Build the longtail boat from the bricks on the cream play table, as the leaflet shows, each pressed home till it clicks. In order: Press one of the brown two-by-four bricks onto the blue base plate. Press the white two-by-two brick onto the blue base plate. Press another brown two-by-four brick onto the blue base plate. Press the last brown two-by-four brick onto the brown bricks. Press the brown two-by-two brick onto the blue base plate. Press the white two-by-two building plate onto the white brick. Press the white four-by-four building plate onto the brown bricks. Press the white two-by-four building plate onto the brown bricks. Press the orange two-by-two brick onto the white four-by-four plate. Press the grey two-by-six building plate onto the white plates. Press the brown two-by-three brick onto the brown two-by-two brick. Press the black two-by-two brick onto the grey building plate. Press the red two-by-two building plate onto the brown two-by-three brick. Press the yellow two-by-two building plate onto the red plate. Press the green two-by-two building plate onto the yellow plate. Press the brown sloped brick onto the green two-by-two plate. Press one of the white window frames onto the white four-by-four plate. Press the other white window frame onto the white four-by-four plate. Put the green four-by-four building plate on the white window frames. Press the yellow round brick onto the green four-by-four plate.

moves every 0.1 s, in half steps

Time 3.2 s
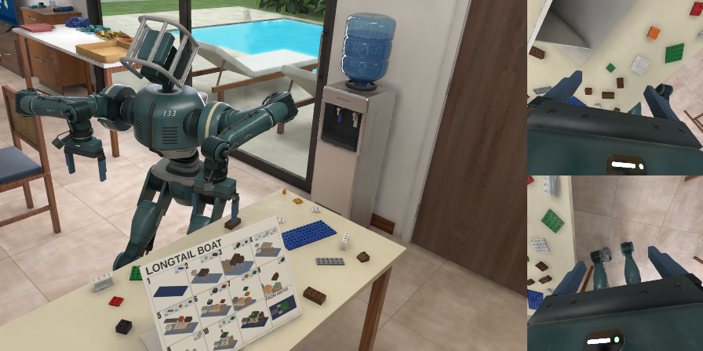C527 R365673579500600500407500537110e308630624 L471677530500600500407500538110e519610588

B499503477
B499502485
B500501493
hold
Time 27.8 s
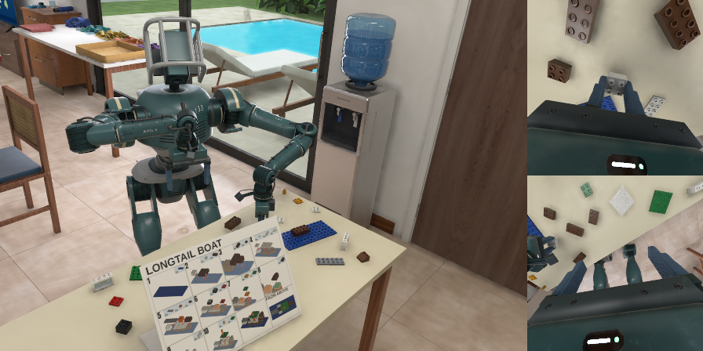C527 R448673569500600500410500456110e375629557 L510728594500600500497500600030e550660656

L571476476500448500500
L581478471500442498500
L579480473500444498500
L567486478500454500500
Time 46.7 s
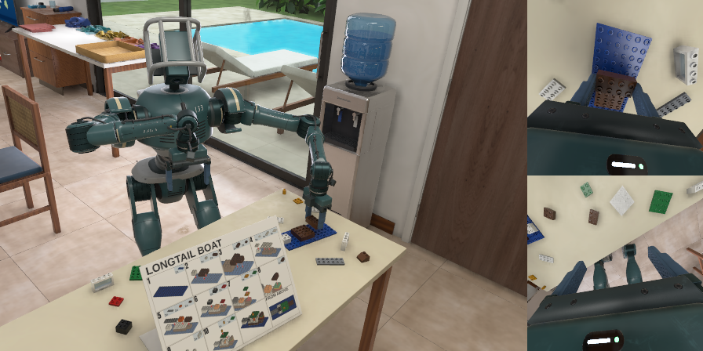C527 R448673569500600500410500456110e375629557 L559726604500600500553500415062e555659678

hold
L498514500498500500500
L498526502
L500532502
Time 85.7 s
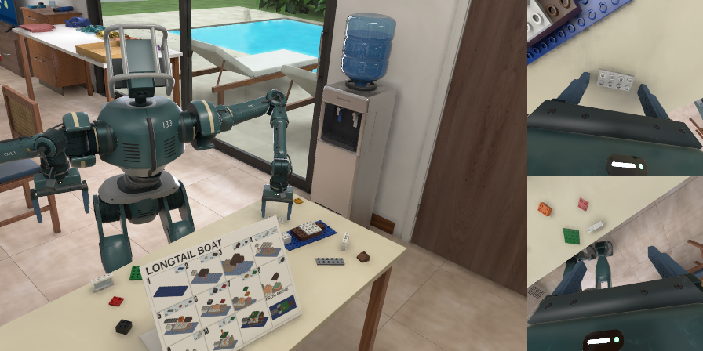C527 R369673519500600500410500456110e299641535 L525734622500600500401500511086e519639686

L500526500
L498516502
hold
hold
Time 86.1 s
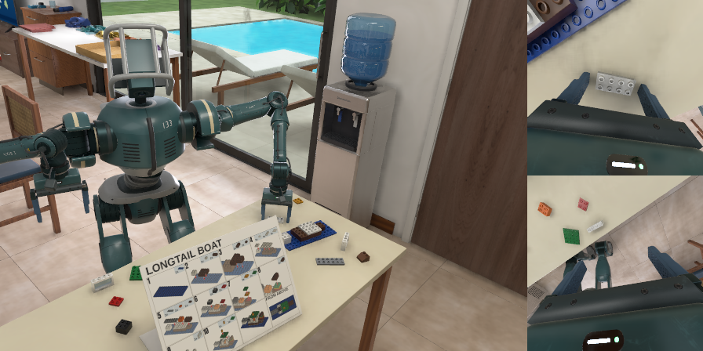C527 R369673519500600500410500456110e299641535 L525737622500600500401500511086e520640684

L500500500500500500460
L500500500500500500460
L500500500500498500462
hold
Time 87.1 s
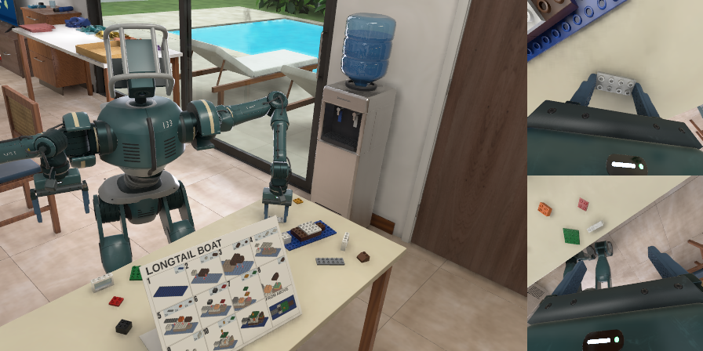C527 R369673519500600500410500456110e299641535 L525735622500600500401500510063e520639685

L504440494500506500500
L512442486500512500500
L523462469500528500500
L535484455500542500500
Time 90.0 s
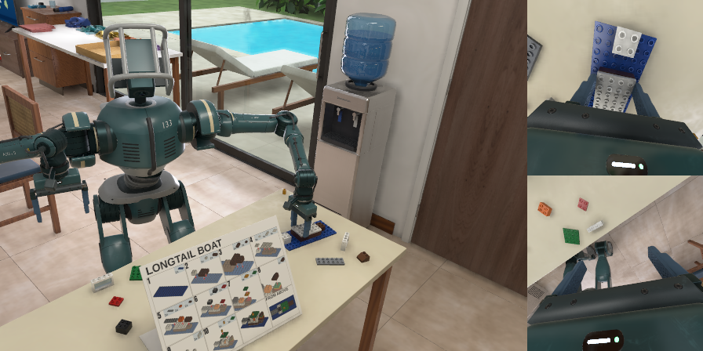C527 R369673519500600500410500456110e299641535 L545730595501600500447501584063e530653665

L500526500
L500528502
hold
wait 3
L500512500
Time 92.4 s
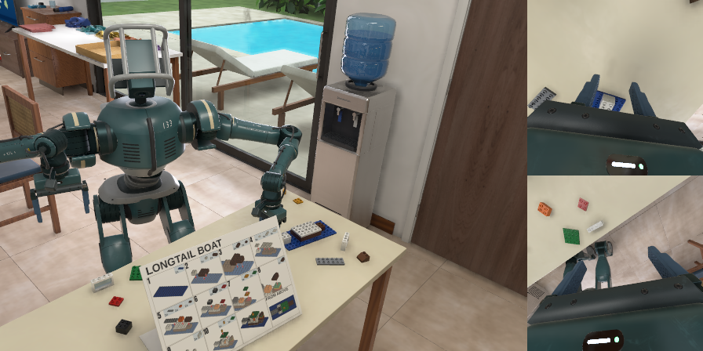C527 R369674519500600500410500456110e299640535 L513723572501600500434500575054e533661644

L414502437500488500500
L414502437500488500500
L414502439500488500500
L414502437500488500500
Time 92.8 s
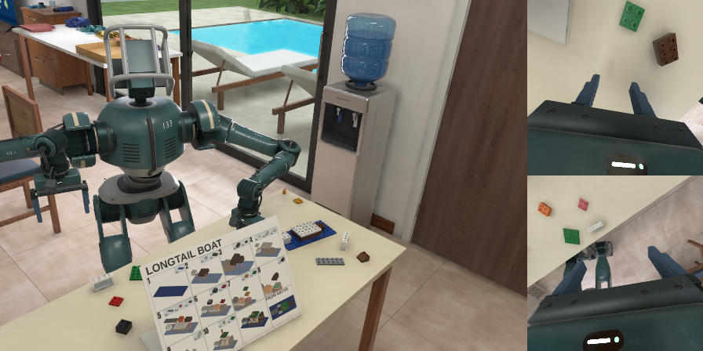C527 R369673519500600500410500456110e299640535 L495723559501600500428500569054e530667624

L414502437498488502500
L416504439498488502500
L414504439500488500500e453512409
L414502439500488500500
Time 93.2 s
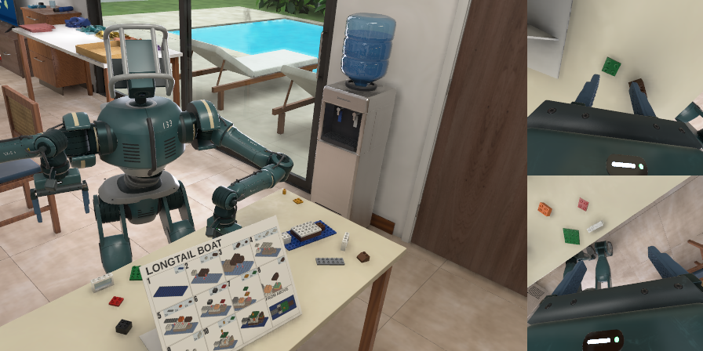C527 R369673519500600499410500456110e299640535 L477724545500600500422500562054e521672605

L412500437498488500500
L416502437498488500500
L416502437500488500500
L414502437500488500500
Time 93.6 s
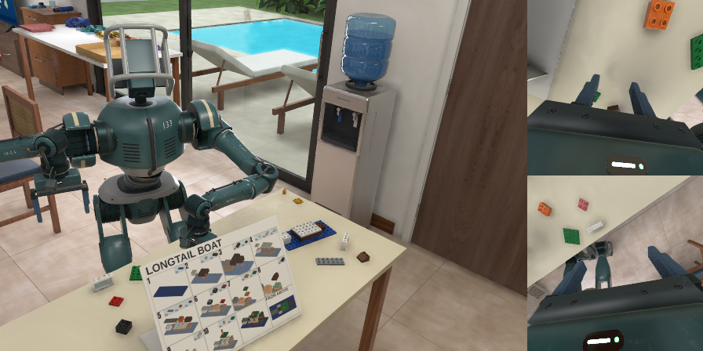C527 R369673519500600500410500456110e299640535 L458724532500600501416500554054e507674588

L414502439498488500500
L420504443498488500500
L428504448498490500500
L449512462498494500500e447494470
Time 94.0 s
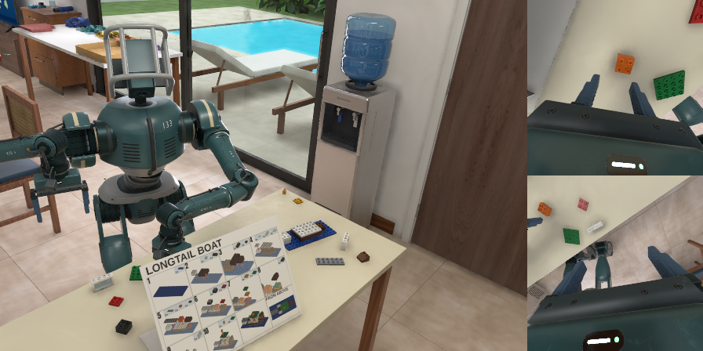C527 R369673519500600500410500456110e299640535 L441725520500600501412500547054e490674576

L471520477498496500500
L490516490
hold
hold
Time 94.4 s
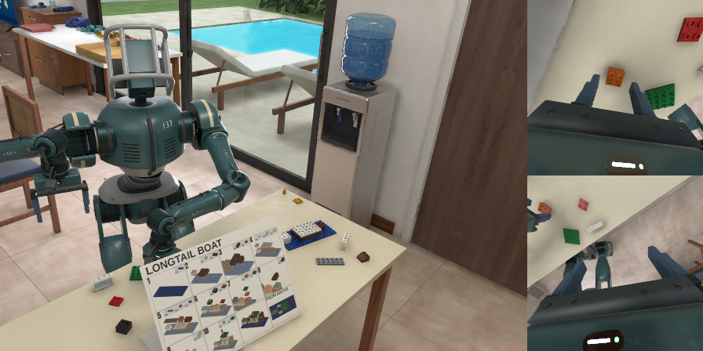C527 R369673519500600500410500456110e299640535 L436728517500600500411500545054e485674573

hold
hold
L502516500
L502530500
L500536500
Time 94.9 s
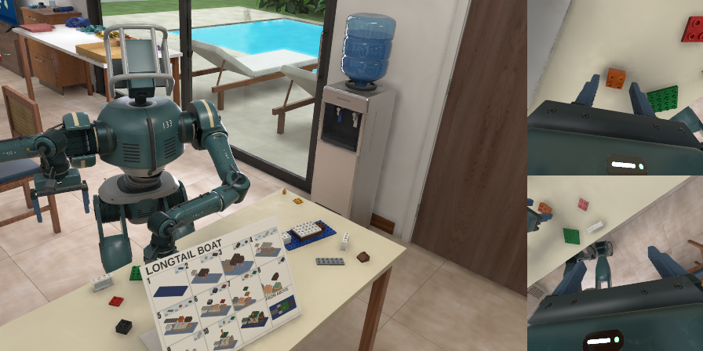C527 R369673519500600500410500456110e299640535 L437731516500600500411501545054e485675574

L500532500
L500520500
hold
hold
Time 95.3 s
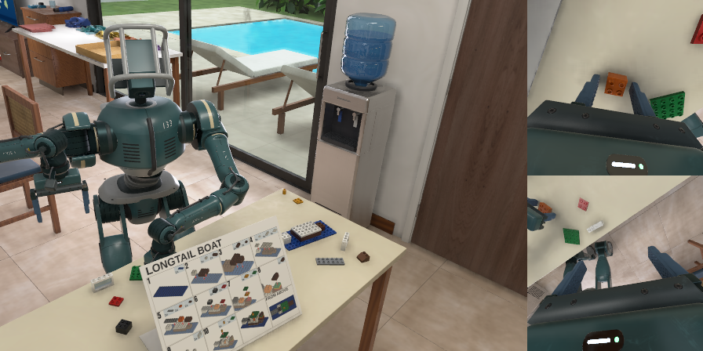C527 R369673519500600500410500456110e299640535 L437735516500600500411500545054e484677575

L500500500500500500460
L500500500502500500460
L500500500502500500461
hold
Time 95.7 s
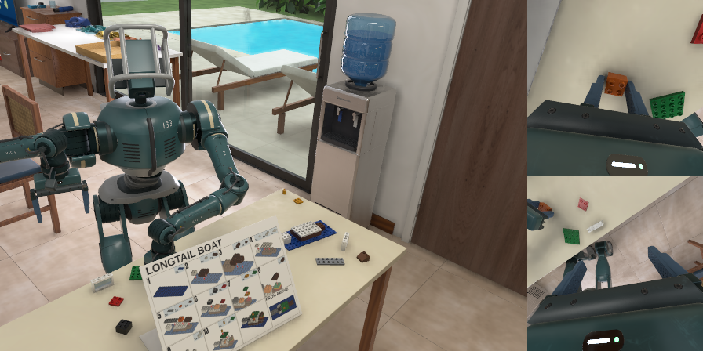C527 R369673519500600500410500456110e299640535 L437736516500600501411500545033e484677574

hold
hold
hold
hold
L500478502
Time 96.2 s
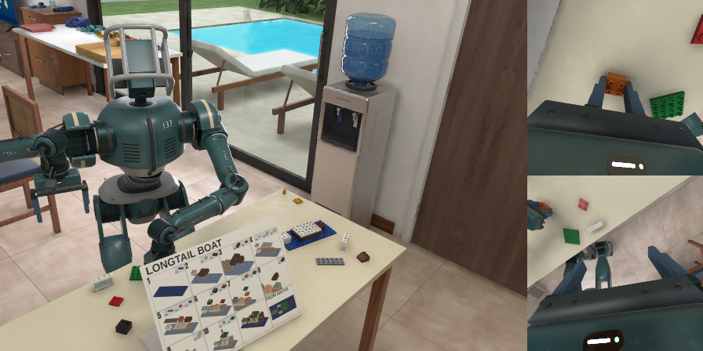C527 R369673519500600500410500456110e299640535 L437735517500600501411500545030e484677574

L504456504
L520452513500504502500
L539464527500506502500
L561480544500508500500
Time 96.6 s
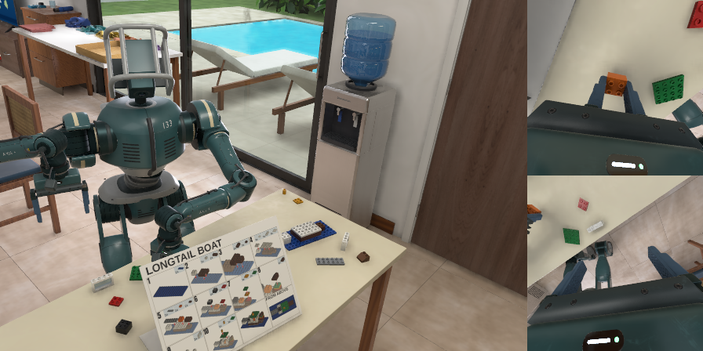C527 R369673519500600500410500456110e299640535 L441727520500600500412500547030e491675576

L578490558500510500500e582496551
L586496563502510500500e584496561
L588496563502512500500e580494567
L588498563502512500500e574492572
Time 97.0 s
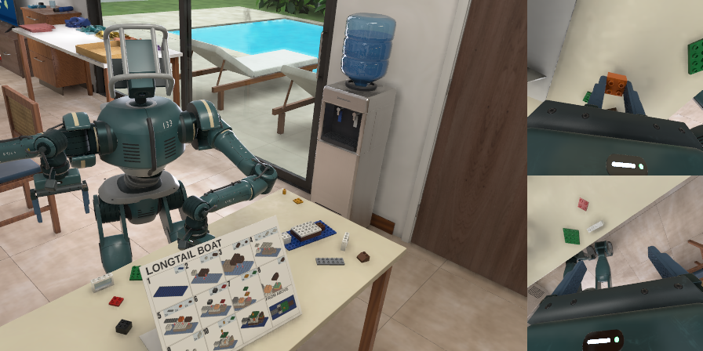C527 R369674519500600500410500456110e299640535 L461725534500600500417500555030e508674589

L588498563502512500500
L586496563502510500500
L586496563500510500500
L586496563500512500500
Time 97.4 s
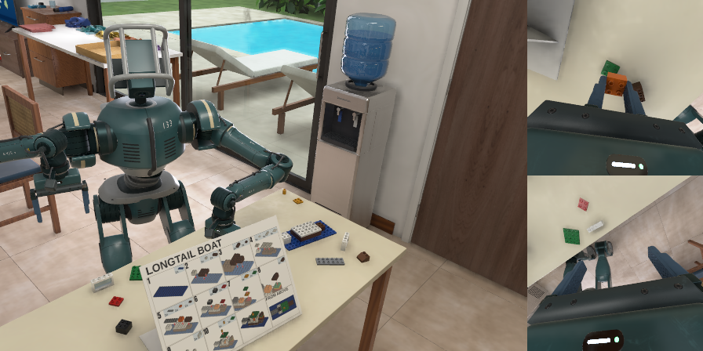C527 R369673519500600500410500456110e299640535 L478724546500600500421500561030e522671606

L586496563502512500500
L586496561502512500500
L586498561500510500500
L588496563500510500500
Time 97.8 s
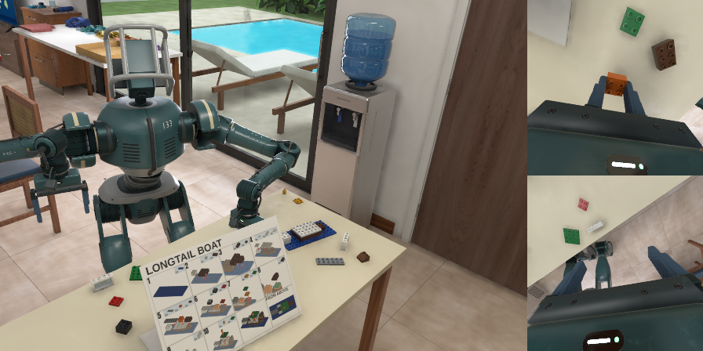C527 R369673519500600500410500456110e299640535 L498723561500600500427500568030e530667626

L588496563500512500500
L588496563502512500500
L586496563500510500500
L588496563500510500500
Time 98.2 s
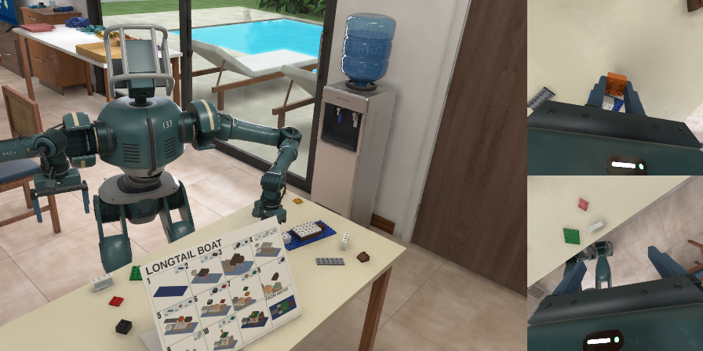C527 R369673519500600500410500456110e299640535 L517723574500600500433500574030e533661645

L588496563500512500500
L586496561500512498500
L586496561502512498500
L586496563502510500500
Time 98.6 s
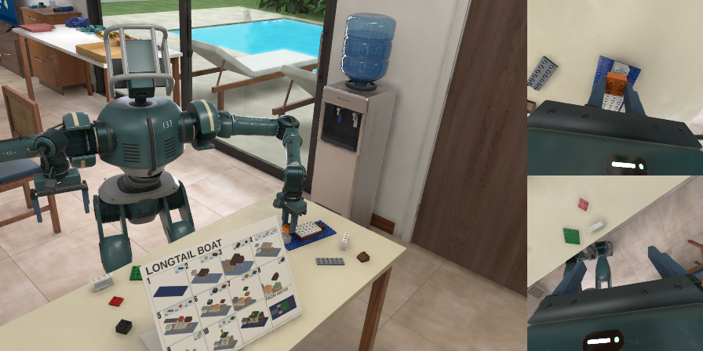C527 R369673519500600500410500456110e299640535 L536722588500600500440500580030e531655660

L586496563500510500500
L582496559500510500500
L574498554500510500500
L553508536500508498500
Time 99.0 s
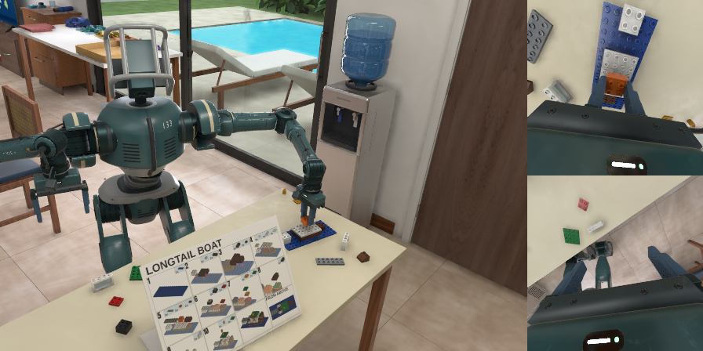C527 R369673519500600500410500456110e299640535 L551721598499600500445500584030e529650668

L529518521
L512516510
hold
hold
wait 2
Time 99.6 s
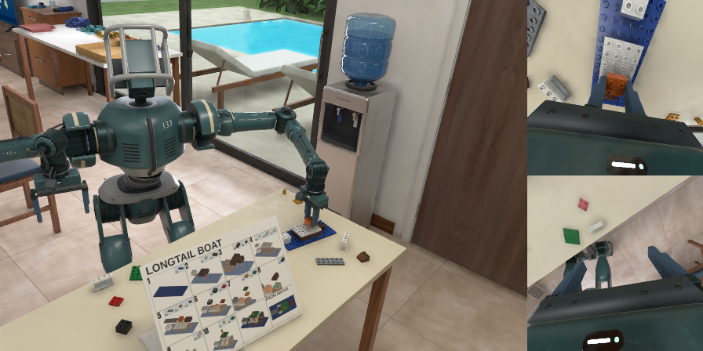C527 R369673519500600500410500456110e299640535 L555724601501600500447500585030e529650669

L498512500
L498522500500502500500
L500518500
hold
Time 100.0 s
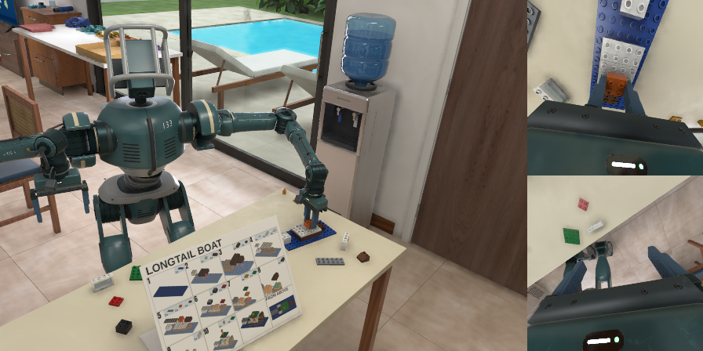C527 R369673519500600500410500456110e299640535 L555727601501600500447500585030e529651669

L500500502
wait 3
L500506500
L500510500
L500516500
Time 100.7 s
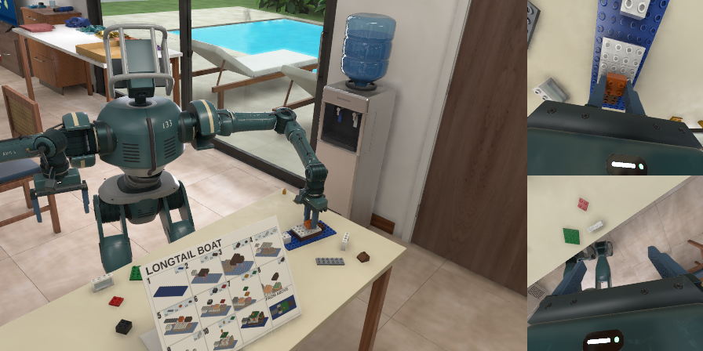C527 R369673519500600500410500456110e299640535 L555727601501600500447500585030e529651669

L500520500500500500500
hold
hold
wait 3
L500508500
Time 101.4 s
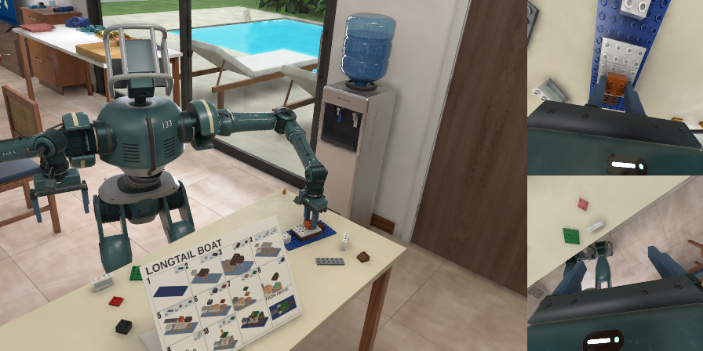C527 R369674519500600500410500456110e299640535 L555728601501600500447501585030e529651668

L500500498500500500511
hold
L502498500
hold
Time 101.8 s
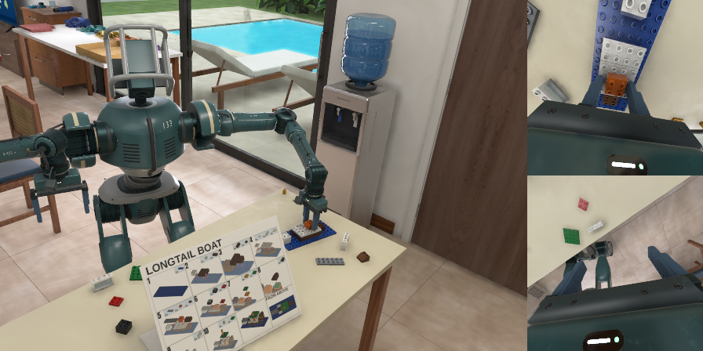C527 R369673519500600500410500456110e299640535 L555728601501600500447501585041e529651669

hold
hold
L500478498
L500458496500500500513
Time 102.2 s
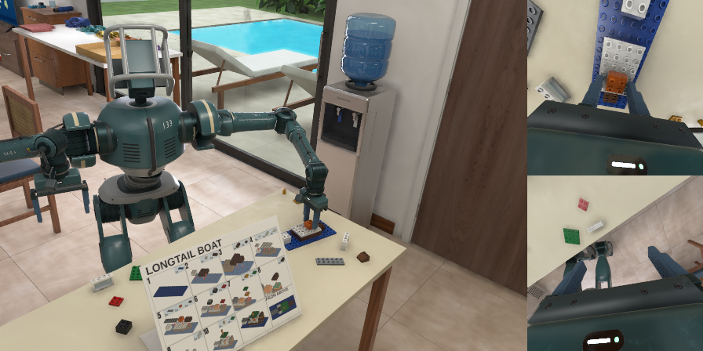C527 R369673519500600500410500456110e299640535 L555724601501600500447501585043e529651669

L503452484500506500500
L509462468500512500500
L518480441500520502500
L527496419500528502500e522528423
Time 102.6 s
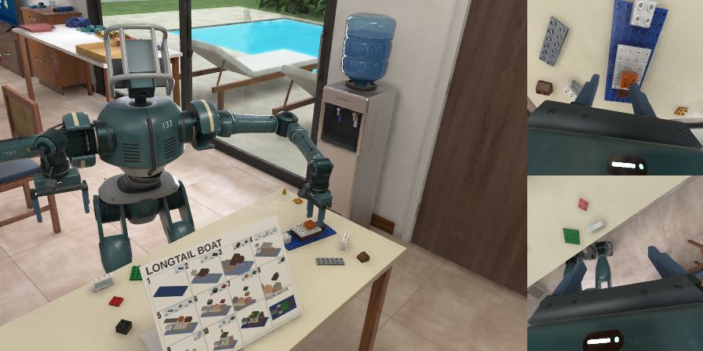C527 R369673519500600500410500456110e299640535 L558718592500600500457500590054e530653664

L531504407502534500500e521528401
L533504403500534500500e515526395
L531508403500534500500
L531512405500534500500
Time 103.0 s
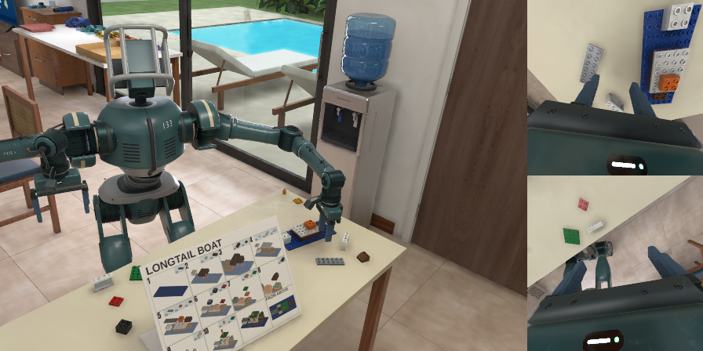C527 R369673519500600499410500456110e299640535 L564719574499600500478500598054e533658642

L525528419500528498500
L518546443500520498500
R500500500 L511554470498512498500
L506552490
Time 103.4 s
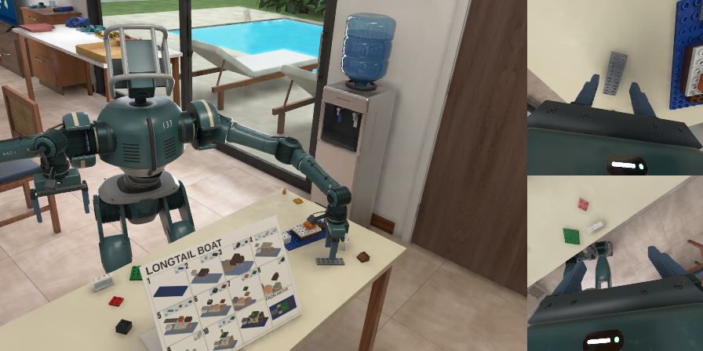C527 R369673519500600500410500456110e299640535 L568728561500600500494500600054e531663626

L504534500
L502512500500500500500
hold
hold
hold
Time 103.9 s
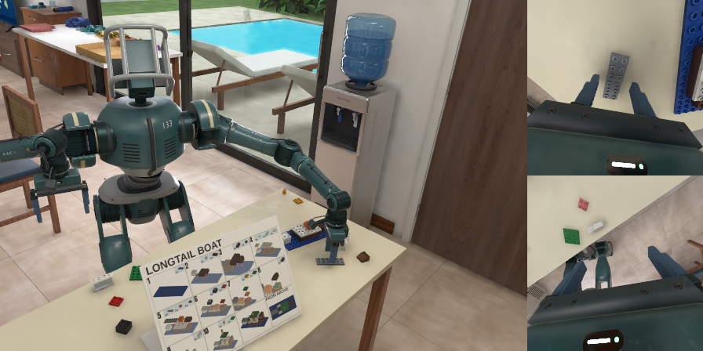C527 R369673519500600500410500456110e299640535 L568731561500600500494500600054e531665625

L502512500
L504524498500502500500
L504530498
L502526498
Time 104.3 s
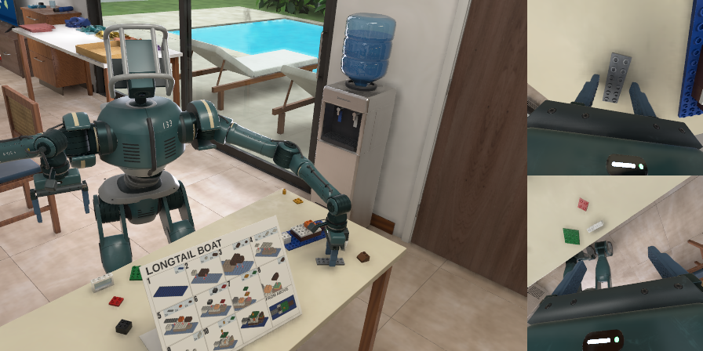C527 R369674519500600500410500456110e299640535 L569735560500600500495500600054e530667623

L502516500
L500506500
hold
L500502500500500500460
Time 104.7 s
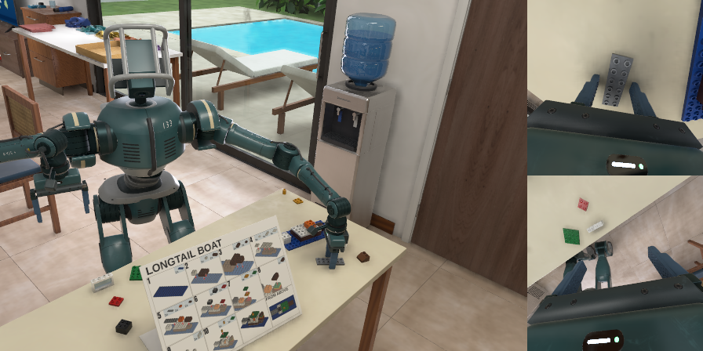C527 R369673519500600500410500456110e299640535 L569737560500600500495500600054e529667622

L500502500500500500460
L500500500500500500460
L500500502500500500468
hold
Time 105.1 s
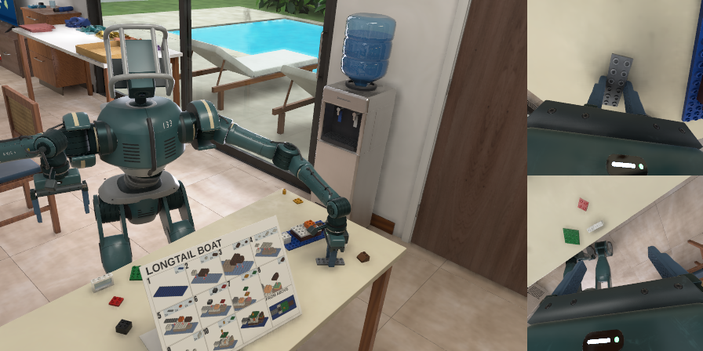C527 R369673519500600500410500456110e299640535 L569737560500600500495500600031e529667623

hold
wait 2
L498476500
L494454504500498500500
L481448521500490500500
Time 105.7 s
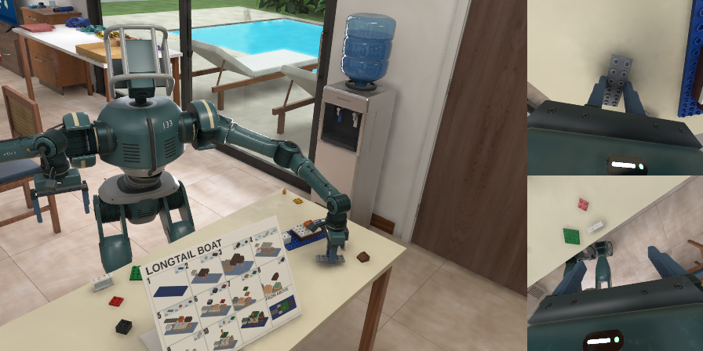C527 R369674519500600500410500456110e299640535 L569732561500600500495500600031e530666625

L459458539500480500500e516474572
L440466560500472500500e515472592
L426470572500466502500e507472604
L421472579502462502500e499474600
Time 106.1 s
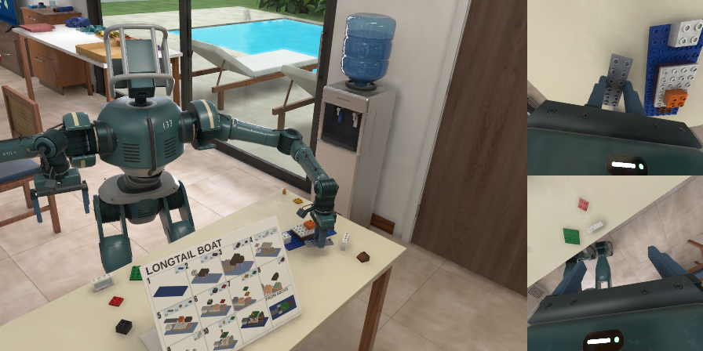C527 R369674519500600500410500456110e299640535 L557724572501600499476501597031e533660643

L421474579502462502500e493470594
L426476572500466502500e489466584
L434482564500470502500
L455498543500478502500
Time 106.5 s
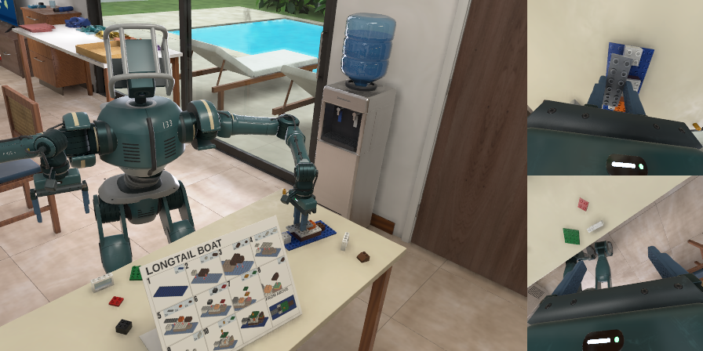C527 R369673519500600500410500456110e299640535 L542719588501600500452501588031e531653662

L475512525502488502500
L488512510502494502500
L496506502500498502500
hold
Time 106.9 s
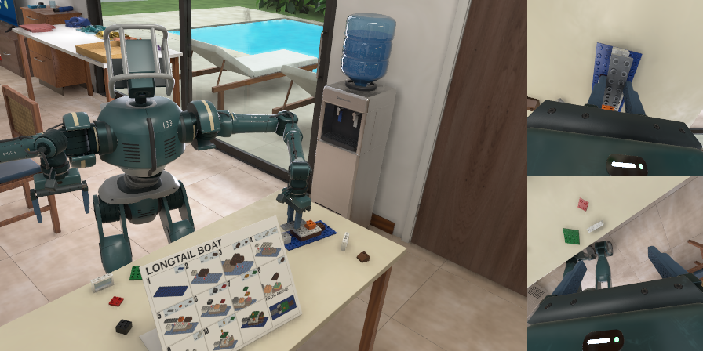C527 R369674519500600500410500456110e299640535 L538721591500600500447500585031e530652664

hold
hold
L500514500
L498530500
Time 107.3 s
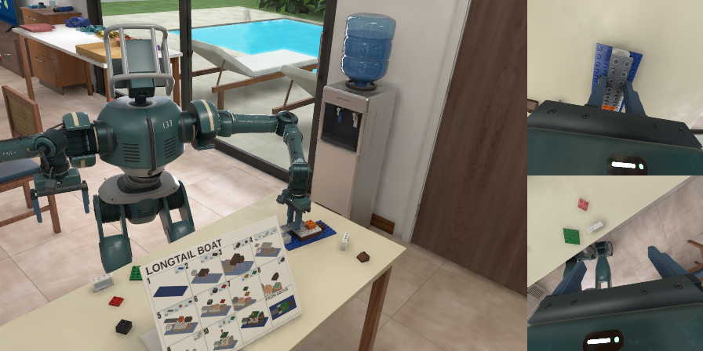C527 R369673519500600500410500456110e299640535 L538723591500600500447500585031e530653664

L498538500
L500532500
L500520500
hold
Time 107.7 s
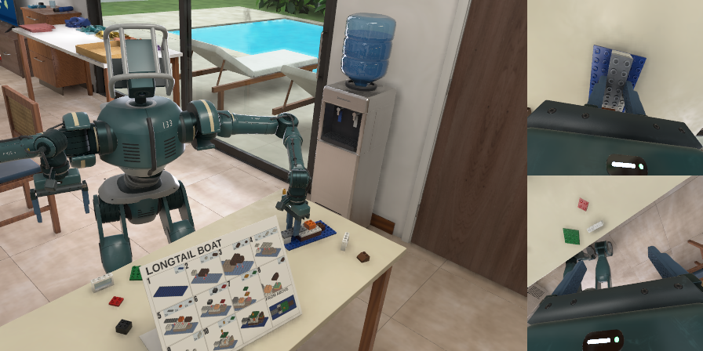C527 R369673519500600500410500456110e299640535 L538728591500600500447500585031e531654663

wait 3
L500508500
L500516500
L500522500
L500528500500500500500
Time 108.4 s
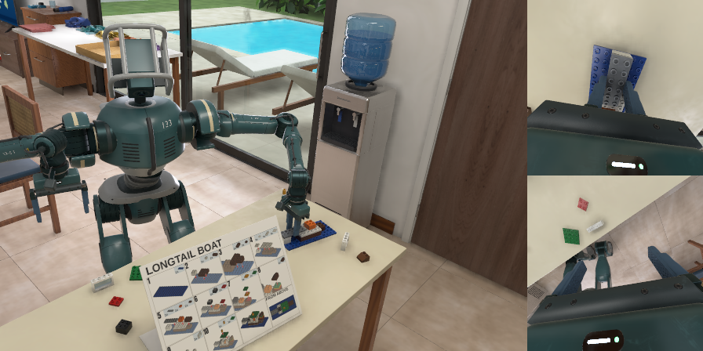C527 R369673519500600499410500456110e299640535 L538728591500600500447500585031e531654663

L500528500
hold
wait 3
L500512500
L500502500500500500510
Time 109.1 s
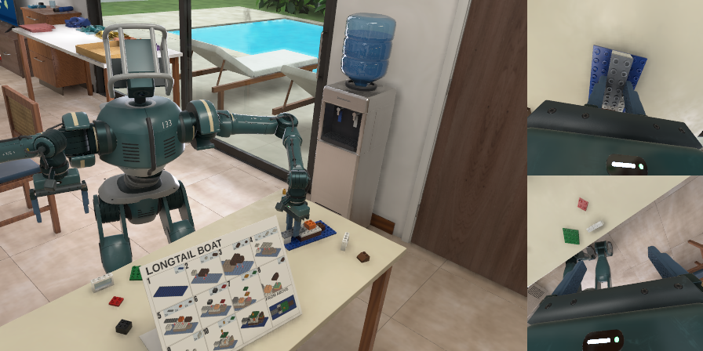C527 R369674519500600500410500456110e299640535 L538729591500600500447500585031e531654663

L500500500
hold
hold
hold
hold
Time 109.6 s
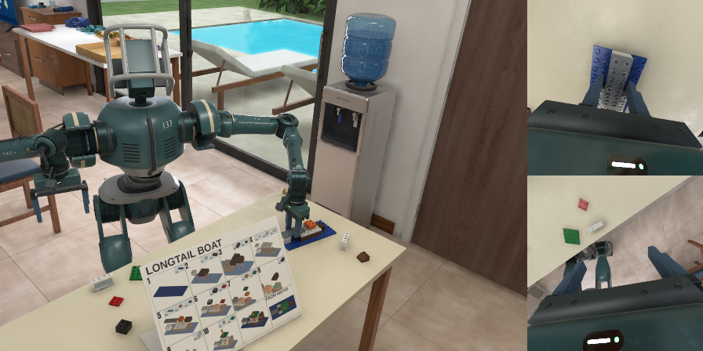C527 R369673519500600500410500456110e299640535 L538729591500600500447500585041e531654663

L498476498
L496456496500498502513
L482452491500492500500
L461464483500484500500
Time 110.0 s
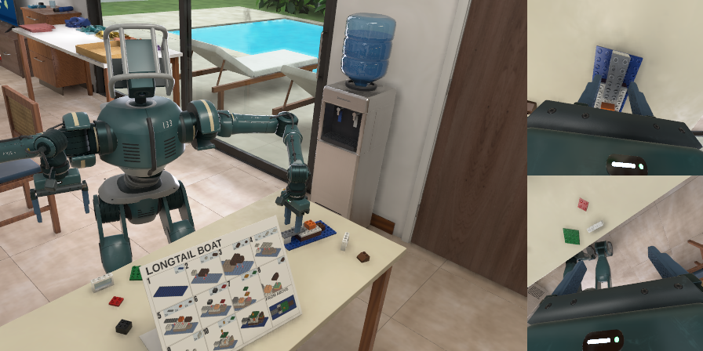C527 R369673519500600500410500456110e299640535 L536722590500600500445500584053e531653664

L435482472500474500500
L413494463500464500500
L403500457500460500500
L398500455500460500500e510524438
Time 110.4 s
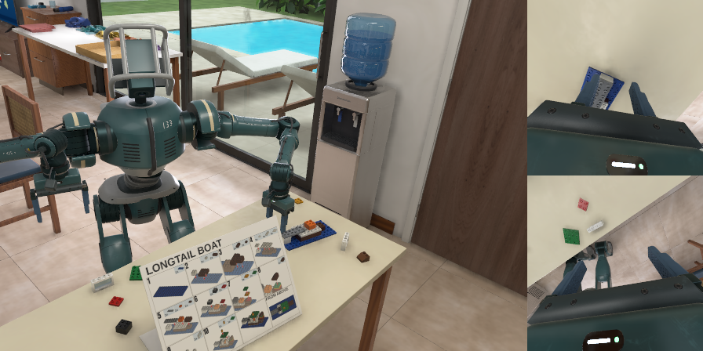C527 R369673519500600500410500456110e299640535 L520719583500600500427501568054e532656657

L396500455500460500500
L399500457500458500500
L399502457500458502500
L399502457500458502500
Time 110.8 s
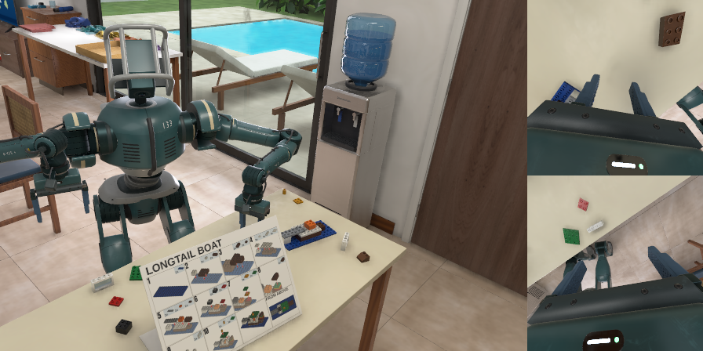C527 R369673519500600500410500456110e299640535 L498719574500600500410500543054e533663640

L398500455500458500500
L401502457500460500500
L415510463500464500500e473528415
L429522470500470500500
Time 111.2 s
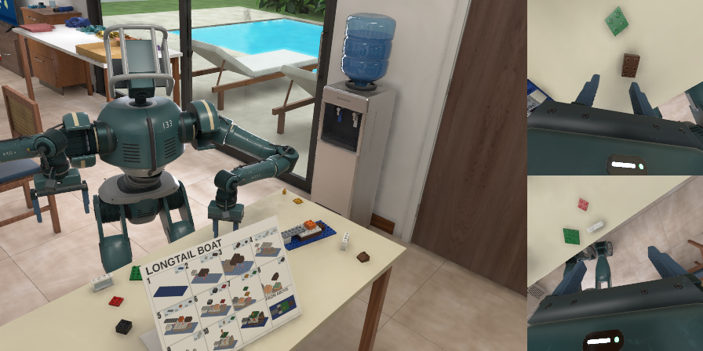C527 R369673519500600500410500456110e299640535 L477720565500600500401500516054e528671620

L455536481500482500500
L480544493500492502500
L494532498
hold
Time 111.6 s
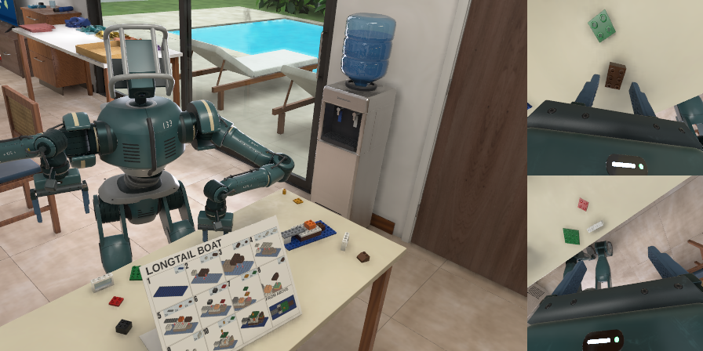C527 R369673519500600500410500456110e299640535 L471728562500600500400500507054e524676615

hold
hold
hold
L500514500
L502530502
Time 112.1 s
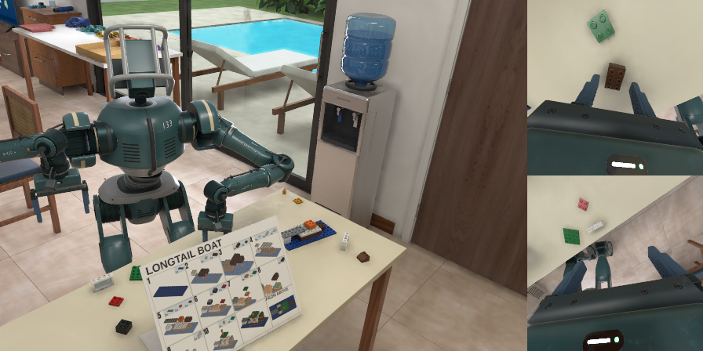C527 R369673519500600500410500456110e299640535 L471729562500600500400500507054e524676615

L502536502
L500532502
L500520500
L500508500
